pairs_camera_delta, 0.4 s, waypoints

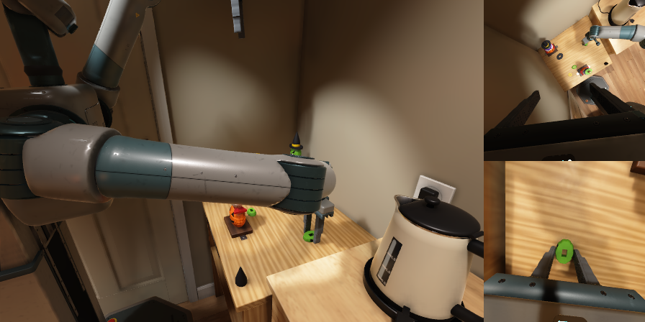R 258 272 803, 4 92 38, -36 -35 87, 46. L -7 -471 793, 10 92 37, -9 38 -92, 128. Base. Camera 577, -3 -92 -38

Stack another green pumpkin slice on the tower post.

R: position x=-58 y=-120 z=-36 rotation rx=+0.9 ry=+21.1 rz=+8.3 grip=-5 | L: position x=+0 y=+0 z=+0 rotation rx=+0.0 ry=+0.0 rz=+0.1 | base forward=+0 left=+0 turn_left=+0.0
